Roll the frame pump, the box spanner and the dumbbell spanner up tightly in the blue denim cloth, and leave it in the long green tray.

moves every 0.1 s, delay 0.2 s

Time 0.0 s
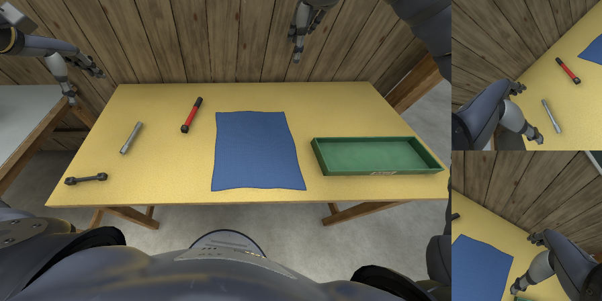C556 R545548364500600500513500599096t515488623i521606624m504606625r487607622l472604602e601535296 L409562343500600500487500401096t515512623i521394624m504394625r487393622l472396602e370570274

hold
B495500495
B484500484
B474501474
R502497494 L502497495 B474501473
B485500485
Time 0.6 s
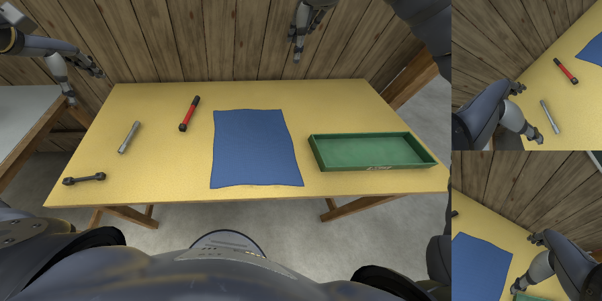C556 R545548364500600499513501599096t515488623i521606624m504606625r487607622l472604602e601535295 L409563342500600500487500401096t515512623i521394624m504394625r487393622l472396602e370570273

R499501503 L499501502
hold
hold
hold
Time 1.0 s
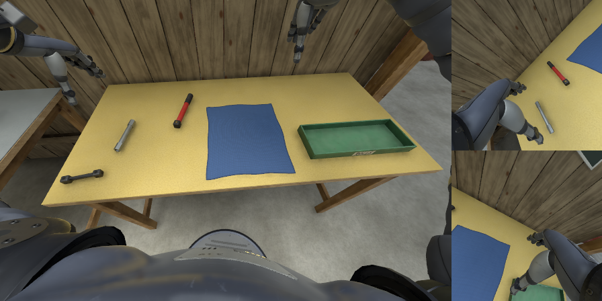C556 R545548364500600500513500599096t515488623i521606624m504606625r487607622l472604602e601535296 L409563342500600500487500401096t515512623i521394624m504394625r487393622l472396602e370570273

hold
hold
hold
hold
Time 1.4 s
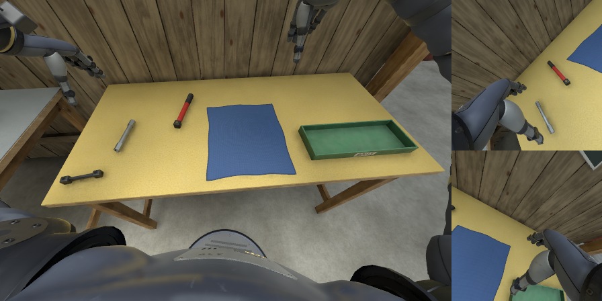C556 R545548364500600500513500599096t515488623i521606624m504606625r487607622l472604602e601535297 L409562343500600500487500401096t515512623i521394624m504394625r487393622l472396602e369570274

hold
Li501500500m501500500r500516501l500505502
Li502500500r500543492l502529507
Li502500500m502500500r502561465l506557491
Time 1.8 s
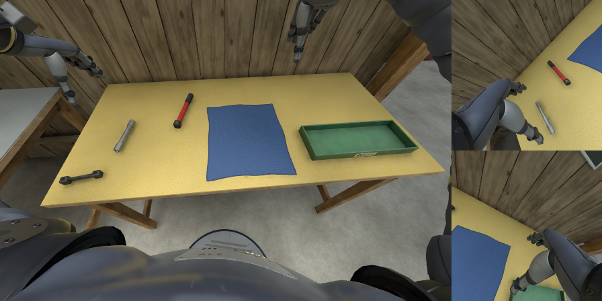C556 R545548364500600500513500599096t515488623i521606624m504606625r487607622l472604602e601535296 L409562342500600500487500401096t515512623i521394624m504394625r487398622l472397603e370570274

Lr503546448l507557463
Ll504531455
Ll500507469
Ll500500490
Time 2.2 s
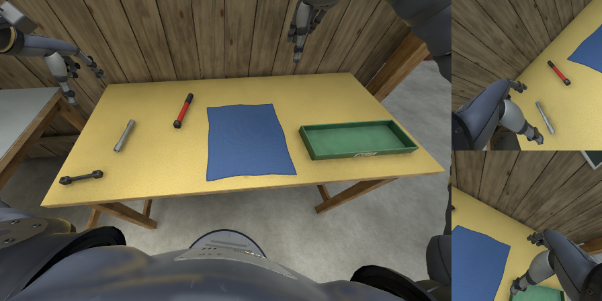C556 R545548364500600500513500599096t515488623i521606624m504606625r487607622l472604602e601535296 L409562342500600500487500401096t515512623i523394624m506394625r490460573l479462573e370570274

Lt500498501i500504501m500502500r500499496l501499495
L494507495500498500500t500489501i500514501m500511500e494499485
L488516488500497500500t500489501i500514501m500512500e494509476
L482524480500496500500t500487500i501511500m500512500r500500499
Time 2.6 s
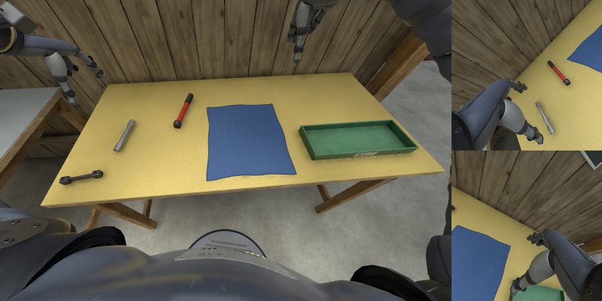C556 R545548364500600500513500599096t515488623i521606624m504606625r487607622l472604602e601535296 L408564342500600500488500401094t515508624i523401626m506398625r490460567l479461560e369570271

L477531476500494500500t500488500i501511500m500512500e508544475
L474536474499492500500t500487500i500511500m500512500e507539465
L474536473499492500500t500486500i500511500m500512500e507531458
L474535472500493501500t500488500i500512500m500512500e508526452
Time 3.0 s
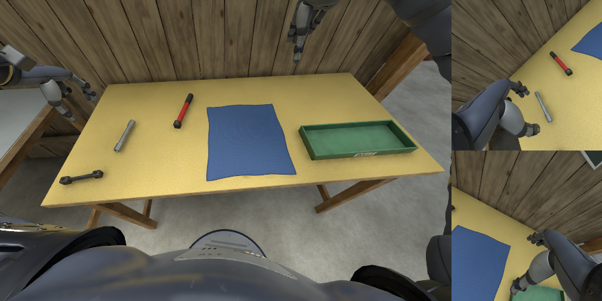C556 R545548364500600500513500599096t515488623i521606624m504606625r487607622l472604602e601535296 L398576332501600500497500400061t515492624i524417626m506414625r490460566l479461559e371586259

L474535472500493501500t500490500i500512500m500512500e513527455
L474536472499493501500t500491500i500506500m500511500e521531461
L474536473499493500500t500493500i500505500m500505500
L474535474499492500500t500497500m500504500
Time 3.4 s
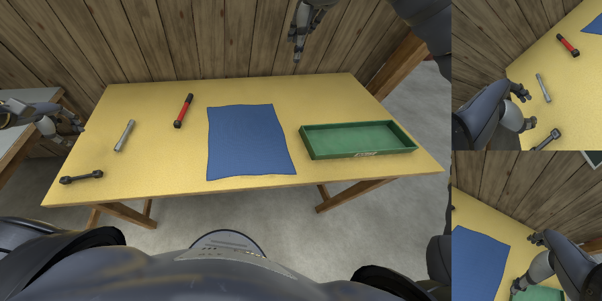C556 R545548364500600500513500599096t515488623i521606624m504606625r487607622l472604602e601535296 L386592320500600500508500400033t515478624i524431626m506430625r490460566l479461559e377599239

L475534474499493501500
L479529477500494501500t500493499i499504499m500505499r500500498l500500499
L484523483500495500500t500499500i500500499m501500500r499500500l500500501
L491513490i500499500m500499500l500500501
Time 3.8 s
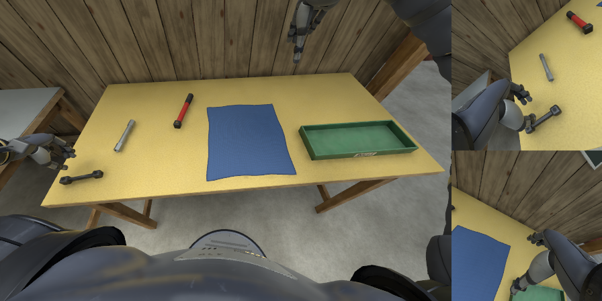C556 R545548364500600500513500599096t515488623i521606624m504606625r487607622l472604602e601535296 L376607309500600500518500402024t515473624i524434626m506434625r490460566l479461559e389609225

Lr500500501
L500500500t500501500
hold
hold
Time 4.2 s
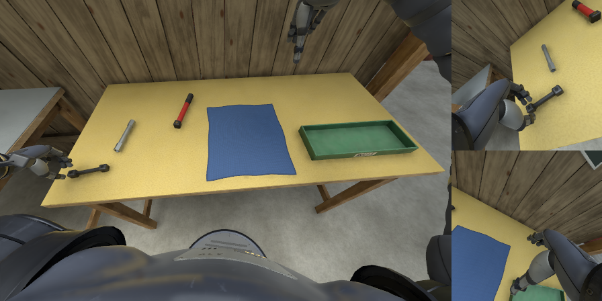C556 R545548364500600500513500599096t515488623i521606624m504606625r487607622l472604602e601535296 L373610306500600500521500402025t515473624i524433626m506433625r490460566l479461560e392611222

L503513503500498500500
L506526505500497500500
L505530503500498500500
L502529501
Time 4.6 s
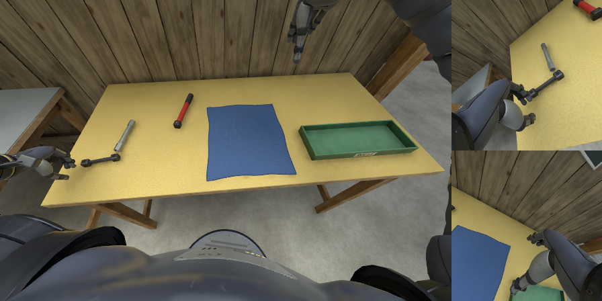C556 R545548364500600500513500599096t515488623i521606624m504606625r487607622l472604602e601535296 L374616307500600500523500403025t515473624i524433626m506433625r490460566l479461560e395613221

L500524500
L500517500
L500509500
hold
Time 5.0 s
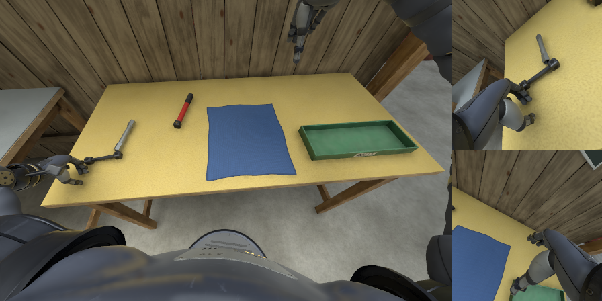C556 R545548364500600500513500599096t515488623i521606624m504606625r487607622l472604602e601535296 L375626308500600500523500403025t515474624i524434625m506433625r490460566l479461560e400616218

hold
hold
L500495500
L501483502
L505473510
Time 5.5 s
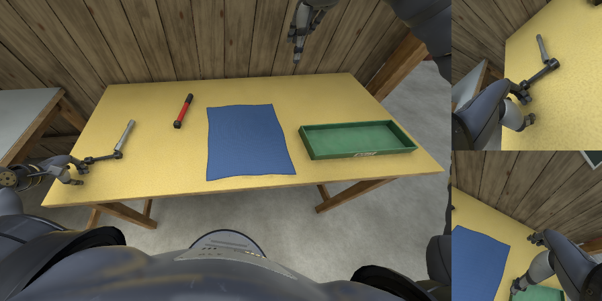C556 R545548364500600500513500599096t515488623i521606624m504606625r487607622l472604602e600535296 L375625308500600500524500403025t515473624i524433625m506433625r490460566l479461560e399615219

L511471520
L517482531500501500500
L521496538
L518511534500501500500
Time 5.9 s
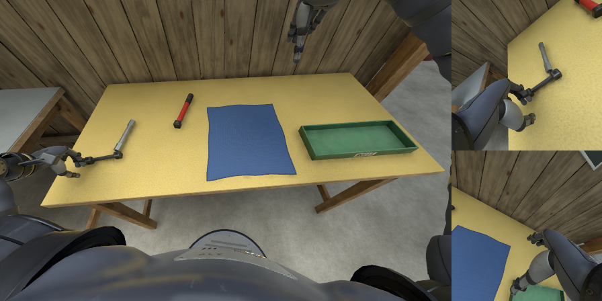C556 R545548364500600500513500599096t515488623i521606624m504606625r487607622l472604602e601535296 L378615314500600500523500403025t515473624i524433626m506433625r490460566l479461560e391612228

L513521524500501500500
L507524512
L502522503
L500514499
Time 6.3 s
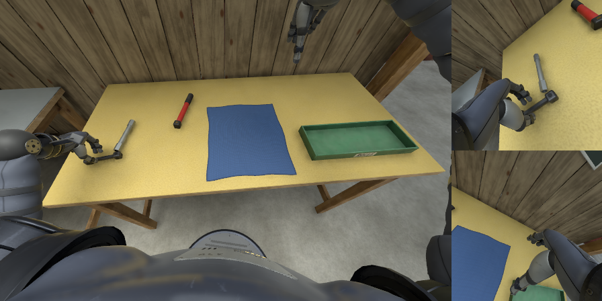C556 R545548364500600500513500599096t515488623i521606624m504606625r487607622l472604602e601535296 L385621327500600499522499402025t515473624i524433626m506433625r490460566l479461560e391613234

hold
hold
Lt500495500i500505500m500505500
hold
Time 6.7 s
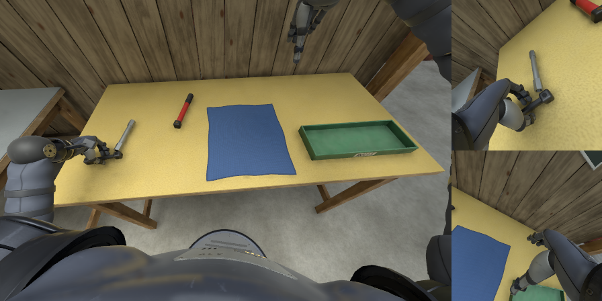C556 R545548364500600500513500599096t515488623i521606624m504606625r487607622l472604602e601535296 L385625327500600500522500402025t515473624i524433625m506433625r490460566l479461560e392614233

Li500506500m500505500
Lt500496500i500506500m500505500
Lt500496500i500506500m500505500
Lt500500499i500502499m501500500
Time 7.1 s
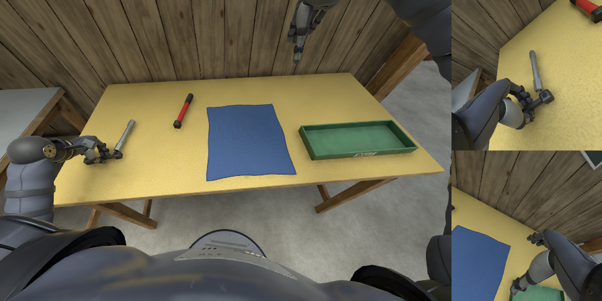C556 R545548364500600500513500599096t515488623i521606624m504606625r487607622l472604602e601535296 L385625327500600500522500402014t515469624i524439626m506440625r490460566l479461560e392614233

Lt500497499i499502499m500501499r500500499l500500499
Lt501492497i499504498m500503498r500500497l500500497
Lt501490497i499505498m499504498l501500497
Li499505498r500500497
Li499506498m500505498r500500497l501499498
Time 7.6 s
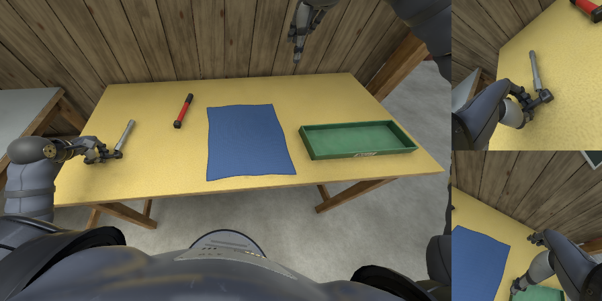C556 R545548364500600500513500599096t515488623i521606624m504606625r487607622l472604602e601535296 L385625327500600500522500402009t515466623i524441625m506441625r490460564l479461557e392614233

Lr500500497l501500498
Lr500500497l500500498
Lm500504499r500500497l500500498
hold
Li499505499r500499497l500499498
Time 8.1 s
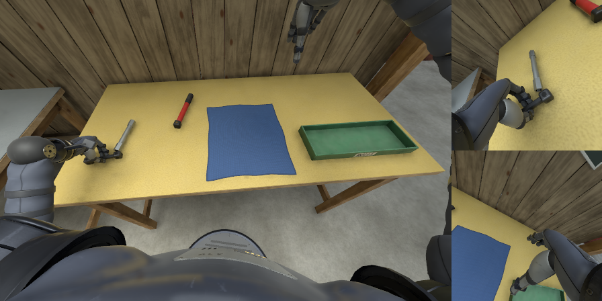C556 R545548364500600500513500599096t515488623i521606624m504606625r487607622l472604602e601535296 L385626327500600500522500402009t515466623i524442625m507442625r490460560l479460554e392614233

L500493500
L500480501
L507471504t500491498m499505498r499499499l500499499
L521469507500501500500
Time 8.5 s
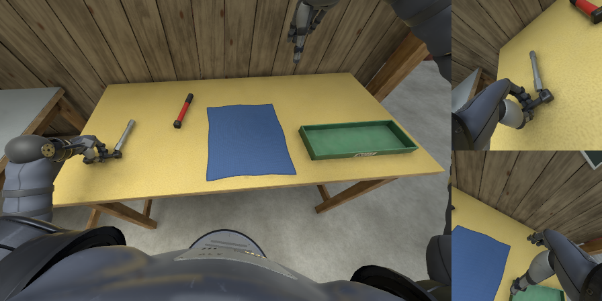C556 R545548364500600500513500599096t515488623i521606624m504606625r487607622l472604602e601535296 L385622327500600500522500402009t515466623i523442625m507442625r490459557l479459552e391613235

L535475512
L544488516500501500500t501490497r500498499
L548497518500502500500
L550499518500502500500
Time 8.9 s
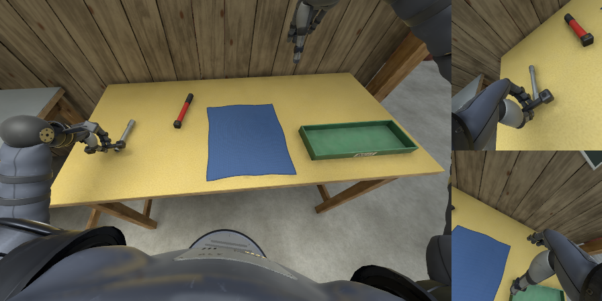C556 R545548364500600500513500599096t515488623i521606624m504606625r487607622l472604602e601535296 L399612332500600500520500402009t515466624i523442625m506442625r490458556l478458551e387610246

L551499518500502500500
L550499518
L550499518500502499500
L551500518500502499500
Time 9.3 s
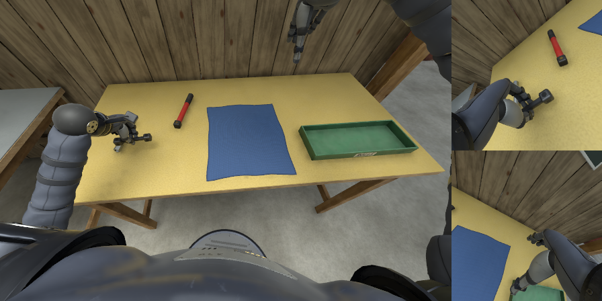C556 R545548364500600500513500599096t515488623i521606624m504606625r487607622l472604602e601535296 L421612340499600499518500402009t515466624i523442625m506442625r490457556l478458551e390610262

L551500517500502499500
L551499517
L550499517501502500500
L550499518
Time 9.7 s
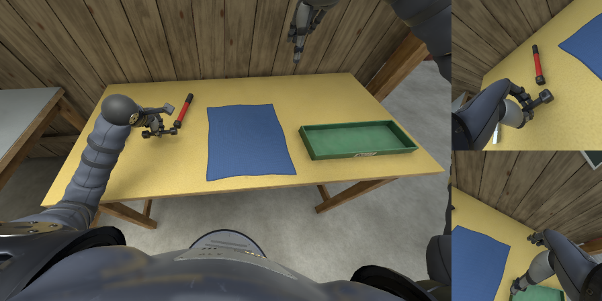C556 R545548364500600500513500599096t515488623i521606624m504606625r487607622l472604602e601535296 L444612348500600499516499401009t515466624i523442625m506442625r490457556l478458551e402612279

L550499518500502500500
L550499517500502499500
L550500517500502499500
L550500517
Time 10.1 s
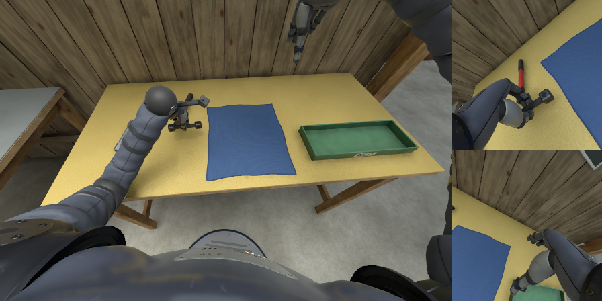C556 R545548364500600500513500599096t515488623i521606624m504606625r487607622l472604602e601535296 L466612356500600499513499401009t515466624i523442625m506442625r490457556l478458551e419612292

L550499517501502500500
L550499518501502500500e533487521
L550499518500502499500e524478526
L550499517500502499500e519471528
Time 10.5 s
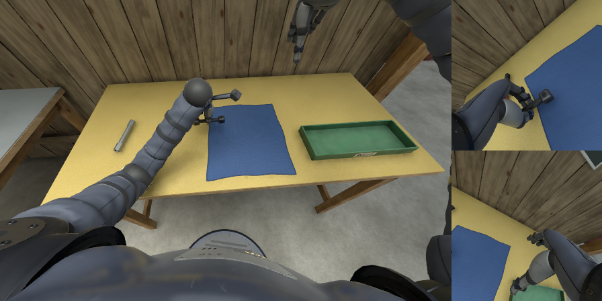C556 R545548364500600500513500599096t515488623i521606624m504606625r487607622l472604602e601535296 L489612364499600500510500401009t515466624i523442625m506442625r490457556l478458551e436608302

L549499517e520467527
L549500517500502499500e526470521
L541509515e528484510
L528523510e520499499
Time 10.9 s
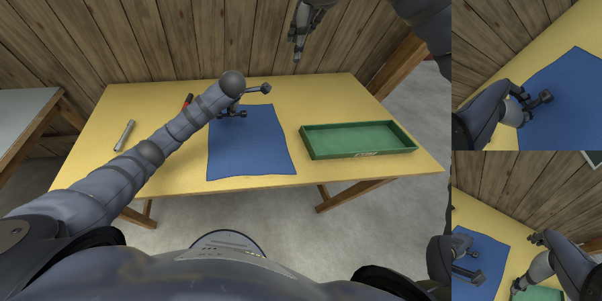C556 R545548364500600500513500599096t515488623i521606624m504606625r487607622l472604602e601535296 L511612371499600499507499400009t515466624i523442625m506442625r490457556l478458551e447595313

L515530505
L505528501
L500519499
L499509499501500500500
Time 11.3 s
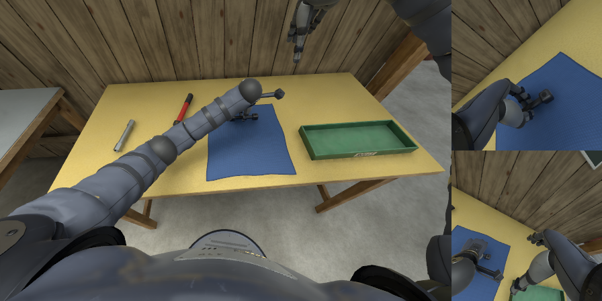C556 R545548364500600500513500599096t515488623i521606624m504606625r487607622l472604602e601535296 L519623374500600499507499400009t515466624i523442625m506442625r490457556l478458551e453596312

hold
Lt501490497i499506498
hold
Lt501491497i499505498m500504498r500500501
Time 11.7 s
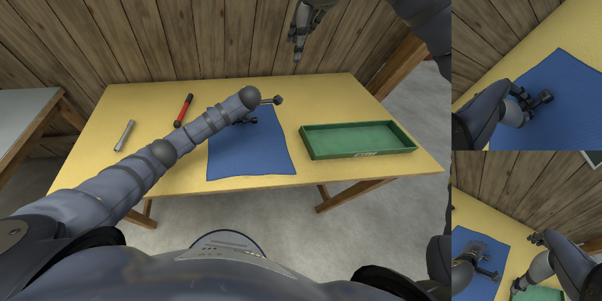C556 R545548364500600500513500599096t515488623i521606624m504606625r487607622l472604602e601535296 L519625374500600500507500400009t515466624i523442625m506442625r490457556l478458551e452597311

Lt501496499i500501499m500501499r500501502l501502502
Lt500501500i500497500m500497500r500501505l501502507
Lt500503500i500496500m500496500r500502505l500501505
Li500497500m500496500l500501503
Lm500498500r500500502l500500502
Lr500500502
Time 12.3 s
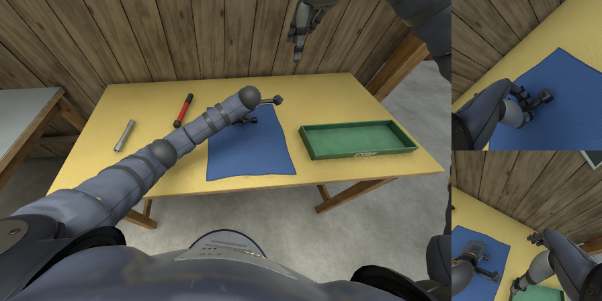C556 R545548364500600500513500599096t515488623i521606624m504606625r487607622l472604602e601535296 L519625374500600500507500400014t515468624i523439625m506439625r490459561l478460557e452597311

Lr500500502l500500502
L500493500r500500502
L500481500r500500502l501500501
L497471501500499500500
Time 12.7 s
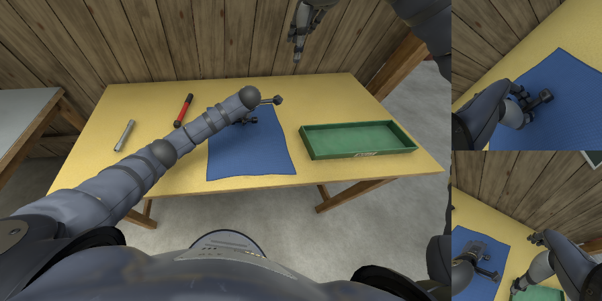C556 R545548364500600500513500599096t515488623i521606624m504606625r487607622l472604602e601535296 L519624374500600500507500400016t515469624i523438625m506437625r490459564l478461559e452597311

L491466502500495500500r500501501
L483471505500490500500r500501501
L475486507499486500500
L470496508500484500500e490497503
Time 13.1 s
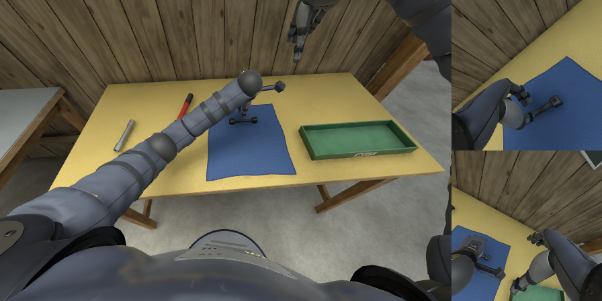C556 R545548364500600500513500599096t515488623i521606624m504606625r487607622l472604602e601535296 L515611375500600500515500401016t515469624i523438625m506437625r490460566l479461560e453592314

L469500508500483500500
L469500508500483500500
L469500508500483501500
L469500508500482501500
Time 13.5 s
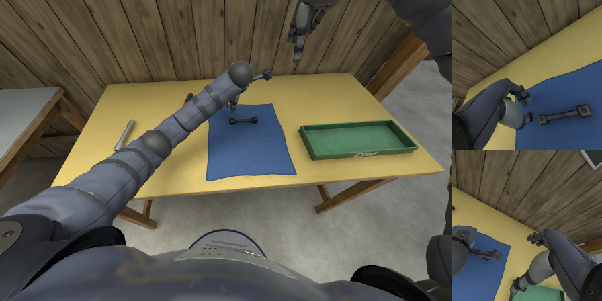C556 R545548364500600500513500599096t515488623i521606624m504606625r487607622l472604602e601535296 L502610379501600500539500408016t515469624i523438625m506437625r490460566l479461560e448592315

L469500508500482500500
L470500508500483500500
L470500508500483501500
L469500508500483501500
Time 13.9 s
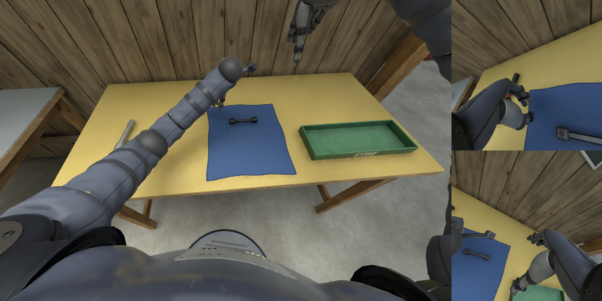C556 R545548364500600500513500599096t515488623i521606624m504606625r487607622l472604602e601535296 L488610383501600500563500422016t515469624i523438625m506437625r490460566l479461560e446592315

L469500508500483500500e490491505
L470500509500483500500e480478511
L469499509500483500500e475471513
L468499508500483500500e479472511
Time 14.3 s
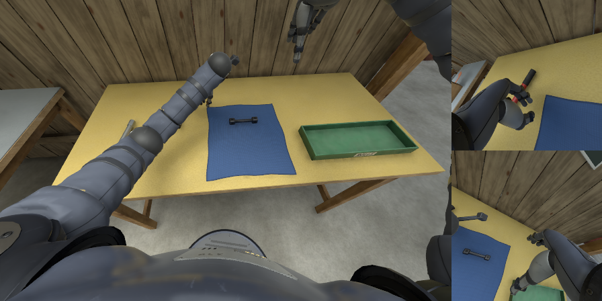C556 R545548364500600500513500599096t515488623i521606624m504606625r487607622l472604602e601535296 L475610387500600500581500441016t515469624i523438625m506437625r490460566l479461560e440587318

L469499508499483500500e485477507
L470499508499483500500e490481505
L470500508500483500500e493485504
L474500507500485500500e496487503
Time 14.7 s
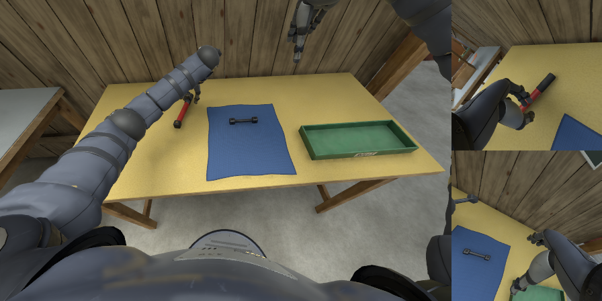C556 R545548364500600500513500599096t515488623i521606624m504606625r487607622l472604602e601535296 L461610390500600499594500465016t515469624i523438625m506437625r490460566l479461560e433576321

L479500505500488500500
L486499503500492501500
hold
L500500500
